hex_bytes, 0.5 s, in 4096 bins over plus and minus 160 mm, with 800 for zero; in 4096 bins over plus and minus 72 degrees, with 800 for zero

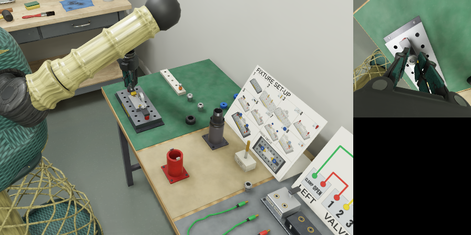R -226 934 1337, -1 100 -1, 94 0 -33, 23. Camera 1894, 0 66 75, 100 0 0

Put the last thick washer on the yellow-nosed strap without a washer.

7F480C89A800800800FF4
